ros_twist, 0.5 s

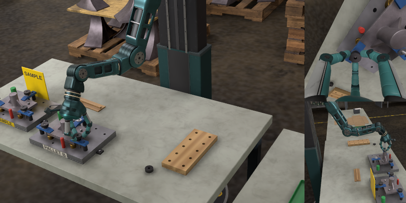R 550 -80 90, 0 0 -100, -99 -15 0, 30, tips 0 -23 152, 21 12 152, -20 11 152. Base. Camera 1514 1020 1080, -68 -51 -52, -56 82 -8

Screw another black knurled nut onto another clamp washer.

twist: {linear: {x: 0.000, y: 0.000, z: -0.001}, angular: {x: 0.00, y: 0.00, z: 1.93}}
gripper: {position: 0.032}
thumb: {thumb_x: 0.000, thumb_y: -0.005, thumb_z: -0.001}
index: {index_x: 0.003, index_y: 0.004, index_z: 0.001}
middle: {middle_x: -0.003, middle_y: 0.002, middle_z: 0.000}
cmd_vel: {linear: {x: 0.000, y: 0.000}, angular: {z: 0.000}}
